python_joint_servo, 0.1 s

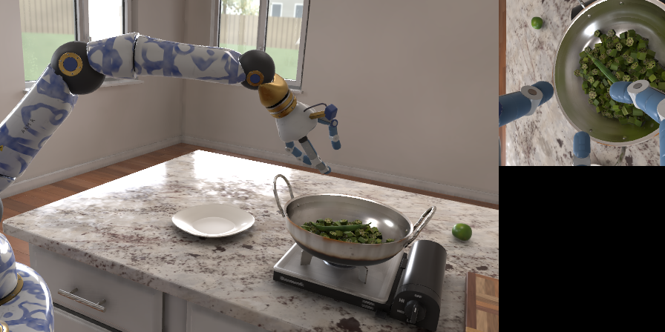R joints 85 31 -25 65 -145 -47 -32, -15 -689 293, 7 -70 -71, -6 71 -70, 60, tips 0 -38 146, 33 19 147, -33 19 147. Torso joints 542. Camera -829 -222 535, 90 -33 -28, -32 -94 7
arm.servo_j([1.491, 0.540, -0.434, 1.127, -2.537, -0.822, -0.562])
arm.gripper.move(0.060)
arm.move_thumb(0.000, -0.038, 0.146)
arm.move_index(0.033, 0.019, 0.147)
arm.move_middle(-0.033, 0.019, 0.147)
torso.move(0.542)

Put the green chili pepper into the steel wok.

finish()
